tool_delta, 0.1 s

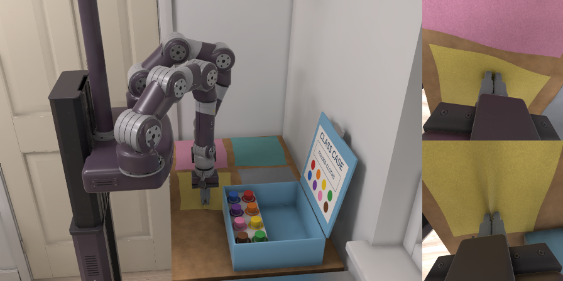R -32 996 1316, 0 100 0, 100 0 9, 6. L -38 996 1487, 1 100 0, 100 -1 10, 7. Base. Camera 1009, 0 49 87, 100 1 0

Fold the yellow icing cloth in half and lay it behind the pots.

R500500502500500500494 L500501501500500500495 B500500500
